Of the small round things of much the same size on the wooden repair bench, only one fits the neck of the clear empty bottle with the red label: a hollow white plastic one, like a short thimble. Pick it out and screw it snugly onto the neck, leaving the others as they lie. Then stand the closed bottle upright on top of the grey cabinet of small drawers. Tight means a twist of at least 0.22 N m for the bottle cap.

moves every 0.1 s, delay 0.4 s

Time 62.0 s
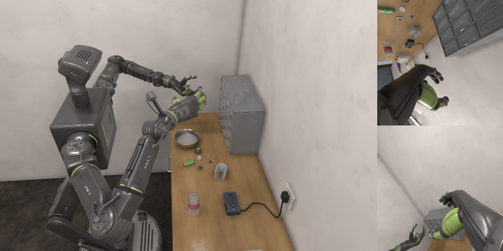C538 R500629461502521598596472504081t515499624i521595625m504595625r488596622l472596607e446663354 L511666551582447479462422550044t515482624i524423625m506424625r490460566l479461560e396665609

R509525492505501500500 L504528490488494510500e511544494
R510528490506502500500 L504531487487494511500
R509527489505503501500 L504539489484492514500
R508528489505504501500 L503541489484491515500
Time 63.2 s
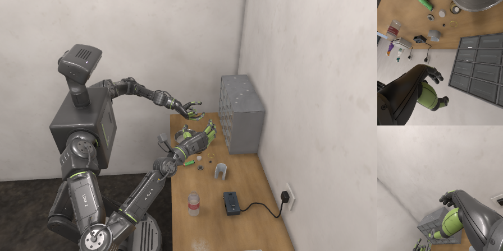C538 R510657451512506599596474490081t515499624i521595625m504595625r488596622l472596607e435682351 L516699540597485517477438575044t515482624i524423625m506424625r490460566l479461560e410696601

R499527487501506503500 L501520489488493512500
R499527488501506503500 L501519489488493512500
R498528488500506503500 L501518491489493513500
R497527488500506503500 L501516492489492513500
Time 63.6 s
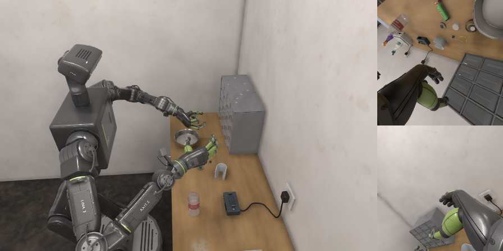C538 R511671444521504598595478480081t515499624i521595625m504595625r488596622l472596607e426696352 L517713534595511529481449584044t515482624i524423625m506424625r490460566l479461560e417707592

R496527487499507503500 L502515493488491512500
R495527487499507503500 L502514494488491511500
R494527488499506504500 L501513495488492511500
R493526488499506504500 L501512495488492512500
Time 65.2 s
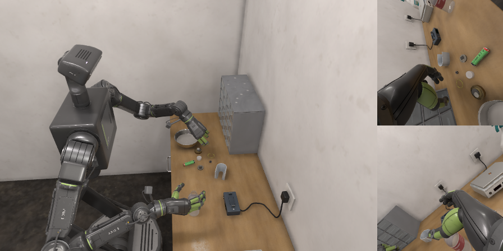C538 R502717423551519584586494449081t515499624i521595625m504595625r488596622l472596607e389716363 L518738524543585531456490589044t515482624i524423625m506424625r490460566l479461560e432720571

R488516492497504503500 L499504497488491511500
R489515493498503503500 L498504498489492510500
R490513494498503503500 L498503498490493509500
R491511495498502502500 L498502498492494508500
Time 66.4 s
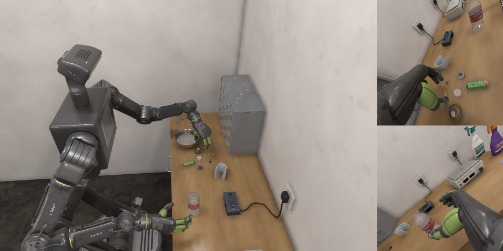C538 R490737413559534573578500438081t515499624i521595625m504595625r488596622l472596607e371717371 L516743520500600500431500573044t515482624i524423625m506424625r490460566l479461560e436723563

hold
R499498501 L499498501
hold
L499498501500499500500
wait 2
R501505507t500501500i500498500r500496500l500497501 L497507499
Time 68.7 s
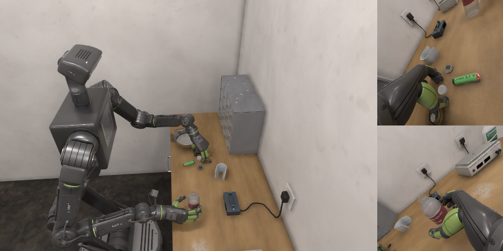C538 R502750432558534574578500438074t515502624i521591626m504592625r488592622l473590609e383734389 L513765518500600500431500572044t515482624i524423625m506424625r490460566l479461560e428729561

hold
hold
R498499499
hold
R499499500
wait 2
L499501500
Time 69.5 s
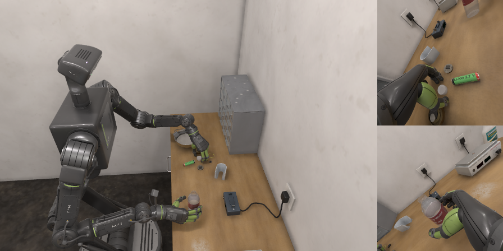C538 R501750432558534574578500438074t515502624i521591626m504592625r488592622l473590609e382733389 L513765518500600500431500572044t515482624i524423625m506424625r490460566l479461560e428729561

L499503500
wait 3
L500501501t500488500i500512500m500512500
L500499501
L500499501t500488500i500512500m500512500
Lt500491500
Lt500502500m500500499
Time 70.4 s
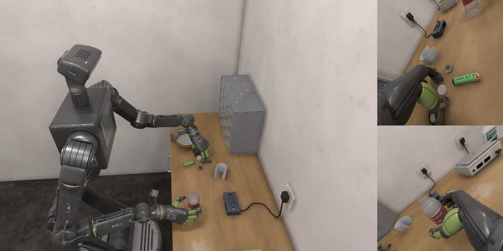C538 R501750432558534574578500438074t515502624i521591626m504592625r488592622l473590609e382733389 L513765518500600500431500572044t515483624i524423625m506424625r490460566l479461560e428729561

Lt500496498m500502498r500500499l500500499
Lt500492498i499504499m500505498r500500497l500500497
Lt501488497i499504498m500506498l501500497
Li499505498r500500497
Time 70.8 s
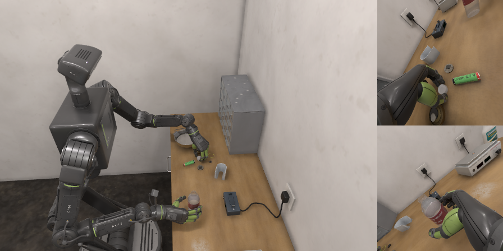C538 R502750432558534574578500438074t515502624i521591626m504592625r488592622l473590609e382734389 L513765518500600500431500572024t515474625i524435626m506435626r490460566l479461560e429728561

Lt501488497i499505498m500507498r500500497l501499497
Rt500506500i500495500m500494500r500494500l499496500 L499498500
R501501500t500512500i500489500m500488500r500488500l499489500 L499492500r500500497
R503503501t500512500i500489500m500488500r500488500 L499485500r500500497l500500498e503499499
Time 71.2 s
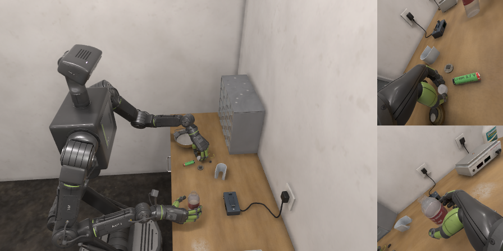C538 R502750432558534574578500438074t515502624i521591626m504592625r488592622l473590609e382733389 L513765518500600500431500572022t515473624i524436625m506436625r490460564l478461558e429728561

R502502501t500511500i500489500m500488500r500488500 L500477499500499500500
Rt500510500i500488500m500488500r500488500l500493499 L499473498500497500500m500506498r500499497l500500498
Rt500503500i500498500m500499500r500495500l500498500 L497472496500492500500
Rt501517498i500494499m500498499 L496473493500487500500
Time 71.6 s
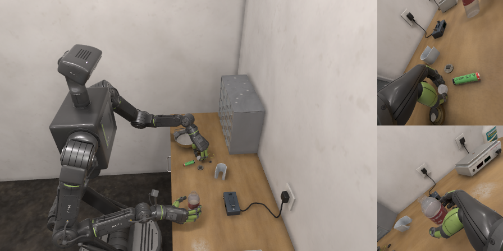C538 R502751432558534574578500438064t515507624i521586626m504586625r488587622l473584611e383734389 L513764518500600500431500572022t515473624i524436625m506436625r490460561l479460555e429728561

Rt502530493i500490497m500496497 L495474488500484500500r499499499l500499499
Rt502533492i499485497m500493498r500497499 L494474486500483500500
Rt502533491i499480496m500488497r500494499l500498500 L493474484500483500500
Ri499479496m500487497l500496500 L493474484500483500500r500499499l500499499
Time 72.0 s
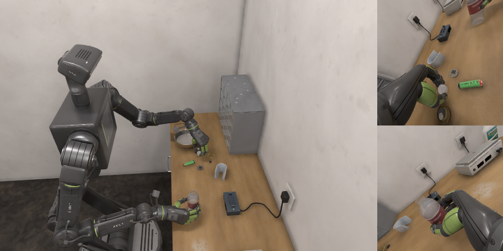C538 R503751432558534574578500438048t515513625i521576626m504576626r488573622l472575609e383734389 L513753517500600500427500568022t515473624i524436625m506436625r490459558l479460553e430727561

Rt501530491l500496500 L493475483500482500500
Rr501495499 L493476482500482500500
L493476482500483500500
L493476481500483501500e519492487
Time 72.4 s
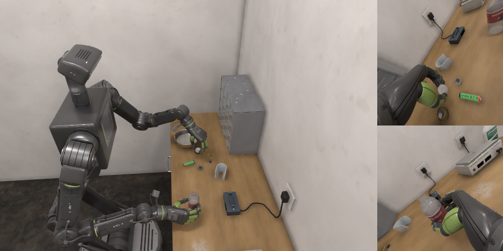C538 R503751432558534574578500438043t516519624i521577625m504577625r487574622l472575609e383734389 L511741511500600500411500545022t515473624i524436625m506436626r490458557l478459552e432729554

R499493501 L492477480500483501500e523486495
R498486503 L492479480500483500500e525483495
R496485512500497500500t499530491r500495499 L491480479499483500500e525482492
R493489522500494500500e506497491 L491481477499483500500e528477493
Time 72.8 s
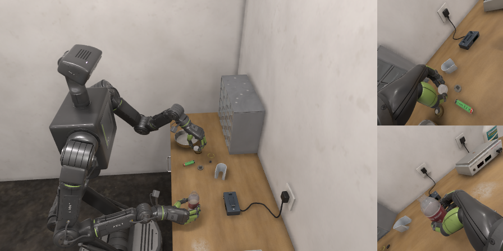C538 R503751432558534574578500438041t516519624i520576625m504576625r488573622l472572609e383734389 L508732504500600500403500523022t515473624i524436625m506436626r490458556l478458551e436729547

R491493529500492499500 L491484476499485500500e539455512
R490497531500491499500 L492488478499486501500e545437523
R490499533500491500500 L492491481499485501500e542429515
R490499535500491500500 L490494477499484502500e536431497
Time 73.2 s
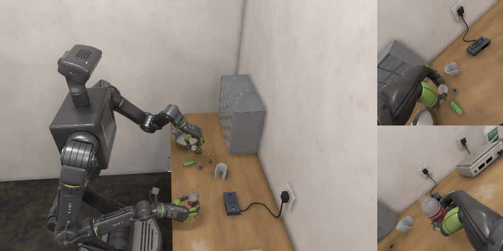C538 R502747434557534575579500439041t516519624i520576625m504575625r488573622l472572609e384734388 L505723496500600500400500497022t515473624i524436625m506436626r490458556l478458551e446722545

R490499535500491500500 L488496474499483502500e529437482
R491501530500492500500 L488500472499482501500e521450471
R492503524500493500500 L489502473499482500500e514462466
R494508517500495500500 L490503476499484501500e509470466
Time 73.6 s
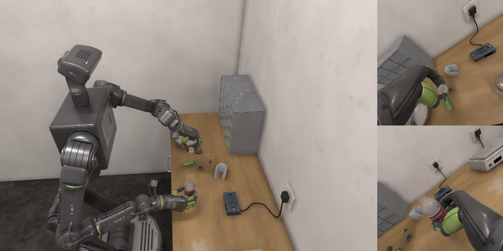C538 R498746447548534581586500449041t515519624i520575625m503575625r487573622l472572609e387734387 L502718486501600500403501475022t515473624i524436625m506436626r490458556l478458551e464699550

R497510510 L491502479499486501500e505479469
R498510505 L492502482500488500500e502487471
R499507502 L493502485500491500500e501489477
L494501489499493500500e500492481
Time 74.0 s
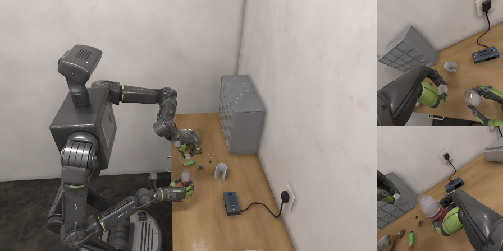C538 R494747460538534586592500460041t515519624i520575625m503575625r487573622l472572609e390735388 L497718475500600500413500451022t515473624i524436625m506436626r490458556l478458551e473677539

L496500493499495500500e500494489
L498499497
R499500501
L499498501500500500500
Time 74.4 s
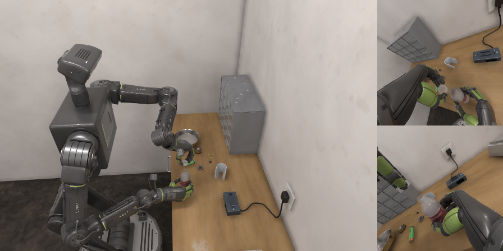C538 R493752463536534587592500462041t515519624i520575625m504575625r487573622l472572609e390735390 L494720466500600500423500436022t515473624i524436625m506436626r490458556l478458551e475670527

hold
L500503501
L502512503
L503517504
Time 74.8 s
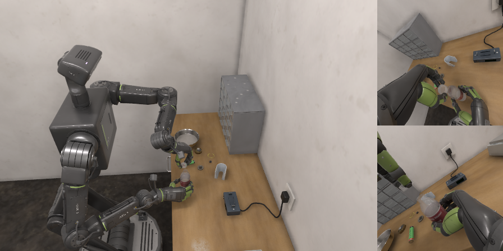C538 R493752463536534587592500462041t515519624i520575625m504575625r487573622l472572609e390736390 L493720464500600500426500433022t515473624i524436625m506436626r490458556l478458551e475668524

Rt499530491i500482496m501490498 L502517503
L500514502
L499510501
L499507500
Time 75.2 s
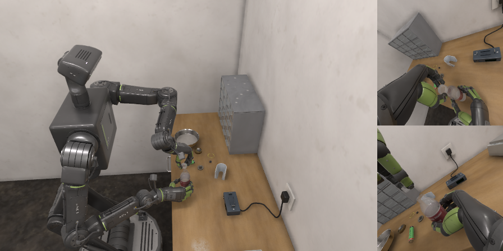C538 R493752463536534587592500462041t515519624i520575625m504575625r487573622l472572609e390736390 L494723465500600500426500433022t515473624i524436625m506436626r490458556l478458551e474671524

L499507500
L499505501
hold
hold
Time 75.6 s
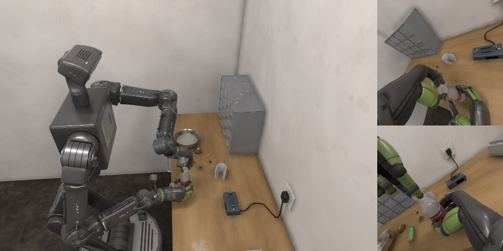C538 R493752463536534587592500462041t515519624i521575625m504575625r487573622l472572609e390736390 L495729465500600500426500433022t515473624i524436625m506436626r490458556l478458551e474673524

L500501501500522500500t500485496i500505499m500508497r500499500
L500500500500544500500t502475492i499510498m500513495r500500501l501500501e502485533
L499500501500553499500t503468488i498514496m499516493
L498500501499554499500e497484546
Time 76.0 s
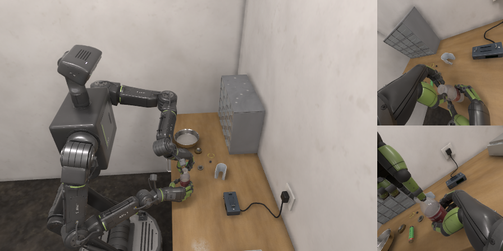C538 R493752463536534587592500462040t515519624i521575625m504575625r487573622l472572609e390736390 L495731465500600500426500433022t515473624i523437625m506436625r490458556l478458551e474674524

L498499501499554500500t503468487m499517493r500499499l500500499
Re500500500 L498498501500554499500i498514495e491486544
L499498501500552499500m501516493
L499498501499549499500t501470488i498513495
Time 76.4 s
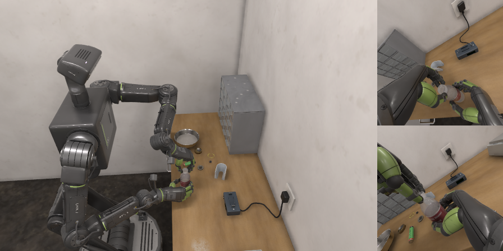C538 R493752463536534587592500462040t515520624i521575625m504575625r487573622l472572609e390735390 L495731465500600500403500477020t515472624i524438625m506436625r490458557l478458552e474669535

L499497501499543499500t501471489i497513496m501515493e493479518
L499497500499535499500t501472490i497512496
L500497499499530499500t501473490i498511496m500514493
L501497500499529499500t500475491i498511496m499514494
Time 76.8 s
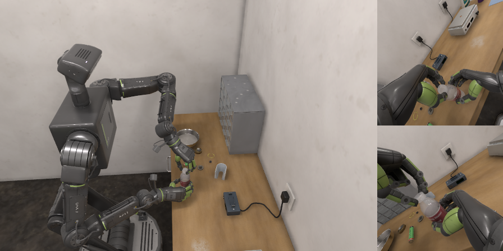C538 R493752463536534587592500461040t515519624i521575625m504575625r488573622l472572609e390735390 L494731465499600501415499552019t516471624i524438625m505437625r490457556l478458551e472664553

L501497501499528499500
L500497501500528499500t500476492i498510497m499513494e501523502
L500498501500529499500e501537500
L500499501500533499500t500475491i498511496m500514494e500546495
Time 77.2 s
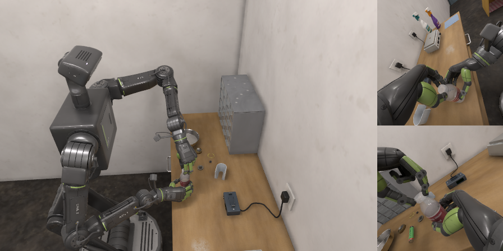C538 R493752463536534587592500461040t515520624i521575625m504575625r488573622l472572609e390737390 L494731465500600501455499589020t516472624i524437625m506436626r490457556l478458551e470657557

L499500502500541499500
L499499501500547499500
L499499500501551499500t501472490i497513496m500515493
L499500500501553499500t501472489m500516493
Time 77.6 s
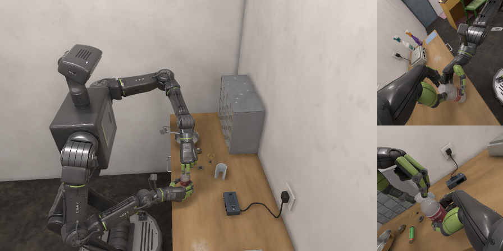C538 R494752463536534587592500461040t516520624i521575625m504575625r488573622l472572609e390736390 L494731465500600500501500600020t516472624i525437625m505436626r490457556l478458551e470670557

L498500501501555499500
L498500501501555499500e504493442
L499500501501555499500t500473490m500515493
L499500501502554498500
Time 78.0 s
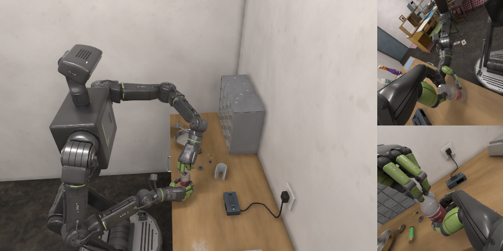C538 R494752463536534587592500461040t516520624i521575625m504575625r488573622l472572609e390736390 L494731465500600500557500582020t516471624i524437625m505436626r490457556l478458551e472677547

L499500502502554498500e494491451
L500500502502548498500
L500500502501528498500
L500500502501510499500t500474491
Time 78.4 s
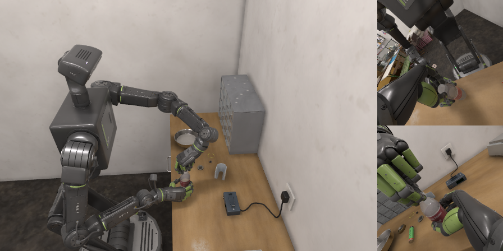C538 R493752463536534587592500461040t515520624i521575625m504575625r488573622l472572609e390736390 L494731465499600498599501516020t516471624i524437625m505436626r490457556l478458551e474675523

hold
hold
Lt500483495i499508498m500510497
Lt500496499i500502500m500502500
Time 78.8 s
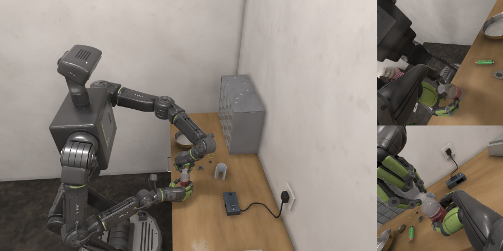C538 R493752463536534587592500461040t515519624i521575625m504575625r488573622l472572609e390736390 L494731465499600499589500455020t515471624i524437625m505436625r490457556l478458551e472673509

Lt500501500i500498500m500498500
Lt500503500i500496500m500497500
Lt500506500i500493500m500493500r500501501l500500501
Lt500511500i500487500m501488500r500503503l500502504
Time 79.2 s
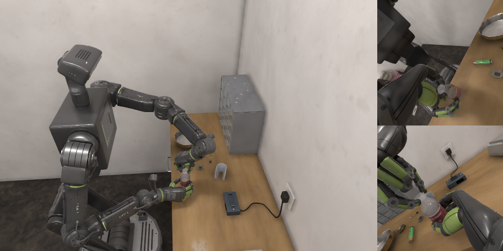C538 R493752463536534587592500461040t515520624i521575625m504575625r488573622l472572609e390736390 L494731465499600500589501454021t515472624i524437626m505436626r490457556l478458551e471672508

L499499501t500508500i499490500m501489499r500502506l500501503
Lt500504500i499495500m501495500r500500505l501502505
Lr500500503l500500503
Lm500501500r500500502l500500503
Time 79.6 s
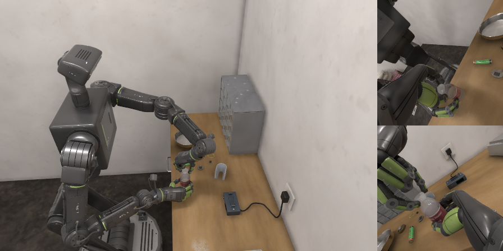C538 R493752463536534587592500462040t515519624i521575625m504575625r488573622l472572609e390736390 L495731465499600500589500454030t515477624i524432626m505431626r490458556l478458551e471673508

Lr500500502l500500502
Lr500500502
Lr500500502
L499498501r500500502l501500501
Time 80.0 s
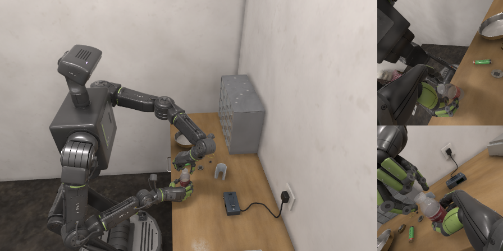C538 R493752463536534587592500462040t515519624i521575625m504575625r488573622l472572609e390736390 L495731465500600500589500454044t515483624i523424626m506424625r490459563l478460557e472673509

L499498501500493500500
L499498501500474500500r500501501e503502515
L499499501500456500500l500501501
L499499501500447500500e506507544
L499498501499446501500
L499498501499446501500e500507557
